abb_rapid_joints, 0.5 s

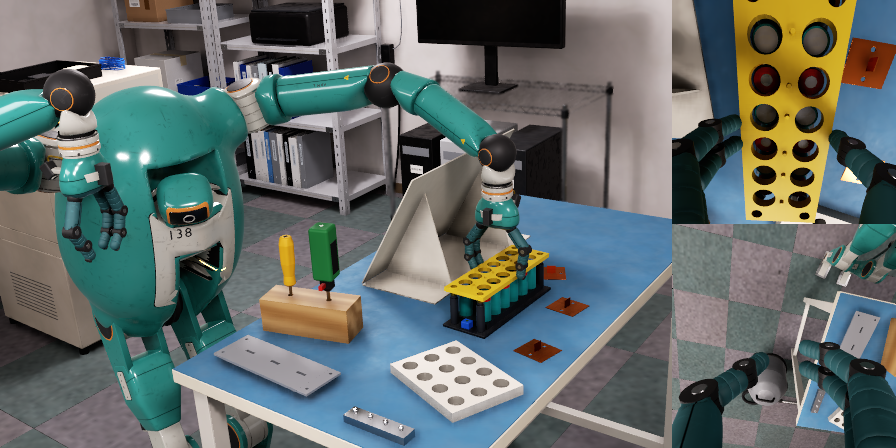R joints 92 88 -52 107 -70 108 113, 400 -333 333, 0 0 -100, -39 92 0, 28, tips 0 -23 146, 12 22 147, -12 22 147. L joints 103 54 -122 50 -50 67 10, 599 391 92, -2 0 -100, 100 10 -2, 84, tips 0 53 145, 12 -48 147, -12 -48 146. Torso joints 472. Base. Camera 1556 -854 793, -71 61 -35, 68 73 -8
T_ROB_R: MoveAbsJ [92.0,88.1,-51.8,107.1,-69.9,107.9,113.0], vmax, fine, tool0;
T_ROB_R: g_MoveTo 28.4;
T_ROB_R: Set_thumb [0.0,-23.2,145.7];
T_ROB_R: Set_index [11.5,22.3,146.7];
T_ROB_R: Set_middle [-11.5,22.2,146.8];
T_ROB_L: MoveAbsJ [103.0,54.3,-122.0,50.0,-49.7,67.0,9.8], vmax, fine, tool0;
T_ROB_L: g_MoveTo 83.7;
T_ROB_L: Set_thumb [0.0,52.5,145.2];
T_ROB_L: Set_index [11.5,-48.4,146.6];
T_ROB_L: Set_middle [-11.5,-48.3,146.4];
Set_torso [471.8];
Set_base [0.0,0.0,0.0];

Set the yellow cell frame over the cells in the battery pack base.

T_ROB_R: g_MoveTo 28.2;
T_ROB_R: Set_thumb [0.0,-22.6,145.6];
T_ROB_R: Set_index [11.5,21.9,146.6];
T_ROB_R: Set_middle [-11.5,22.3,146.7];
T_ROB_L: MoveAbsJ [102.3,54.1,-121.8,49.8,-49.7,66.6,9.7], vmax, fine, tool0;
T_ROB_L: g_MoveTo 68.8;
T_ROB_L: Set_thumb [0.0,43.3,145.4];
T_ROB_L: Set_index [11.5,-42.2,146.8];
T_ROB_L: Set_middle [-11.5,-41.9,146.6];
